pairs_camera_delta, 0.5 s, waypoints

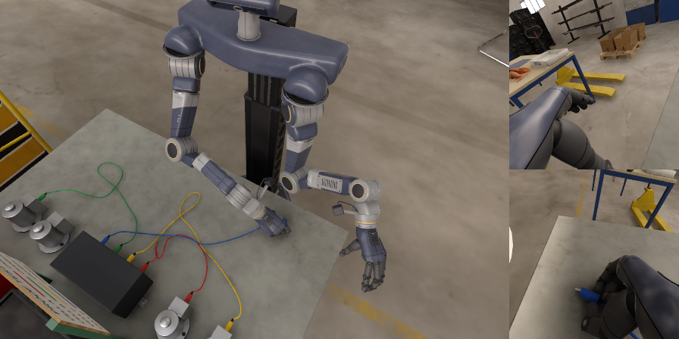R 101 203 1103, 31 27 91, 67 62 -42, 5, tips 18 32 106, 18 60 108, 7 43 74, -10 40 66, -22 39 59. L 289 292 853, -24 80 55, -36 -60 71, 96, tips 15 12 123, 21 -106 124, 4 -106 125, -13 -107 122, -28 -104 102. Base. Camera 1838, 1 -57 -82

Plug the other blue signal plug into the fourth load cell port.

R: position x=+0 y=+1 z=+0 grip=-5 thumb thumb_x=+1 thumb_y=+13 thumb_z=-7 index index_x=+2 index_y=-14 index_z=-7 middle middle_x=+0 middle_y=+0 middle_z=-3 ring ring_x=+0 ring_y=+0 ring_z=-3 little little_x=+1 little_y=+0 little_z=-3 | L: position x=+0 y=-1 z=+0 | base forward=+0 left=+0 turn_left=+0.0
